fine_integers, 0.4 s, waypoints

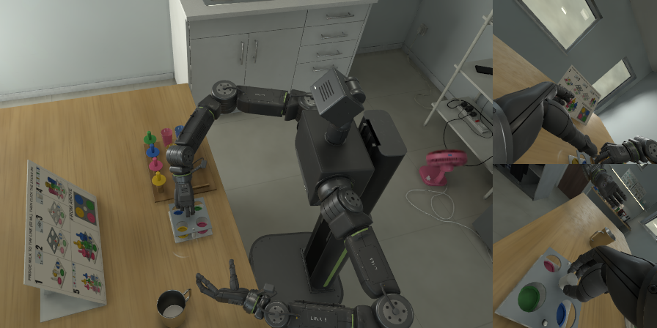R 516 45 96, 0 0 -100, -8 100 0, 17, tips 13 24 104, 20 53 105, 5 53 105, -9 35 47, -18 35 43. L 450 334 230, 35 -94 0, -94 -35 0, 81, tips 13 10 103, 18 -89 104, 3 -90 105, -11 -90 102, -24 -88 86. Base. Camera 504 797 1260, -14 -62 -77, -99 13 8
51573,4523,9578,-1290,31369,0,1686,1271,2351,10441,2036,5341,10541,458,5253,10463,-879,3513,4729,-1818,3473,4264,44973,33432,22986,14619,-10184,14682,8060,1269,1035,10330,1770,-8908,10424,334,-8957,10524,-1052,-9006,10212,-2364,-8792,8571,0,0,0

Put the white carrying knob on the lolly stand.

51611,4484,8852,-1291,31400,200,283,1388,3481,10150,1920,4644,10346,534,4957,10390,-879,3614,4629,-1751,3332,4356,44967,33443,22986,14627,-10191,14678,8060,1266,1034,10331,1774,-8904,10425,333,-8955,10524,-1055,-9010,10210,-2366,-8789,8573,1,27,-3
